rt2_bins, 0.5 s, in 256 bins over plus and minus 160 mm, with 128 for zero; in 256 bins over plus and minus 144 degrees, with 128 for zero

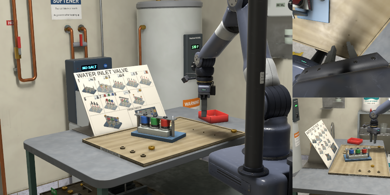R 449 2 105, 0 1 -100, 83 -56 0, 36. Base. Camera -988 910 501, 90 -40 -19, -41 -91 -2

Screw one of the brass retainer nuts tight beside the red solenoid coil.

0 111 48 94 128 128 141 171 128 128 128
